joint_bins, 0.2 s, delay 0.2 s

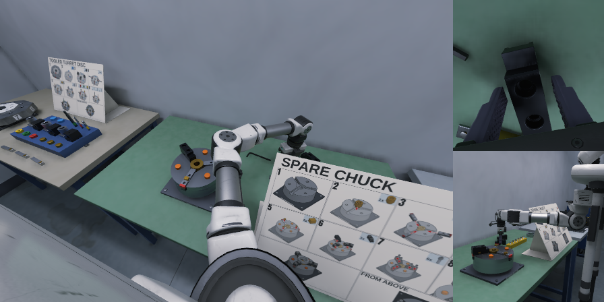R joints -30 90 97 76 88 83 100, 846 -77 30, 0 0 -100, 57 -82 0, 52. Torso joints 667. Base. Camera 247 29 613, 67 25 -70, 35 -94 0

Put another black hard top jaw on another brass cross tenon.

128 128 128 128 128 128 128 28 128 128 128 128
